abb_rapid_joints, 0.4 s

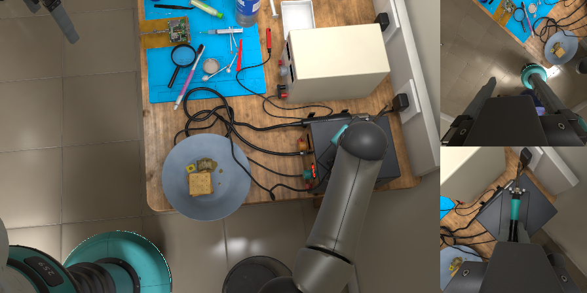R joints 97 34 -106 52 -85 68 -159, 612 -272 165, 31 -2 -95, -5 -100 1, 16. L joints 134 49 -107 87 -62 108 -142, 390 249 384, 0 0 -100, 0 -100 0, 80. Torso joints 183. Camera 261 -209 984, 22 17 -96, 64 -77 1
T_ROB_R: MoveAbsJ [97.3,33.6,-105.5,51.9,-85.1,67.9,-158.7], vmax, fine, tool0;
T_ROB_R: g_MoveTo 16.4;
T_ROB_L: MoveAbsJ [134.3,49.5,-107.4,87.2,-62.4,108.3,-142.2], vmax, fine, tool0;
T_ROB_L: g_MoveTo 80.0;
Set_torso [182.9];

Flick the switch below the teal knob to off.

T_ROB_R: MoveAbsJ [97.3,33.7,-105.5,51.9,-85.1,67.9,-158.7], vmax, fine, tool0;
T_ROB_R: g_MoveTo 35.8;
